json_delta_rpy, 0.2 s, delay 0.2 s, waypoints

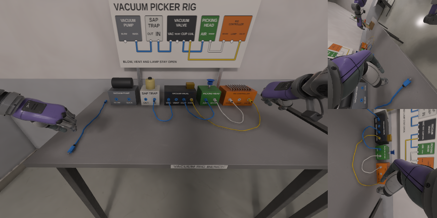R 604 -418 162, 35 -61 -71, 86 50 0, 9, tips 15 29 125, 15 64 126, 7 43 74, -10 40 66. L 535 338 102, 43 -2 -90, -5 100 -5, 9, tips 15 -30 124, 15 -64 125, 6 -43 74, -10 -40 66. Base. Head 0 31. Camera 215 1 378, 86 0 -51, 0 -100 0

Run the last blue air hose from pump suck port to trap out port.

{"right": {"position": {"x": 0.3, "y": -0.3, "z": -0.5}, "rotation": {"roll": 0.1, "pitch": 0.0, "yaw": 0.0}, "grip": 0.10, "thumb": {"thumb_x": 0.0, "thumb_y": -0.1, "thumb_z": 0.0}, "index": {"index_x": -0.3, "index_y": 0.9, "index_z": 0.4}, "middle": {"middle_x": 0.0, "middle_y": 0.0, "middle_z": -0.2}, "ring": {"ring_x": 0.0, "ring_y": 0.0, "ring_z": 0.1}}, "left": {"position": {"x": 0.3, "y": -1.1, "z": -0.2}, "rotation": {"roll": 0.1, "pitch": 0.0, "yaw": 0.0}, "thumb": {"thumb_x": -0.1, "thumb_y": 0.5, "thumb_z": 0.0}, "index": {"index_x": -0.2, "index_y": -0.5, "index_z": 0.1}, "middle": {"middle_x": -0.2, "middle_y": -0.4, "middle_z": -0.2}, "ring": {"ring_x": 0.0, "ring_y": -0.4, "ring_z": 0.2}}, "base": {"forward": -9.3, "left": 25.5, "turn_left": 0.0}, "head": {"pan": 0.1, "tilt": 0.5}}
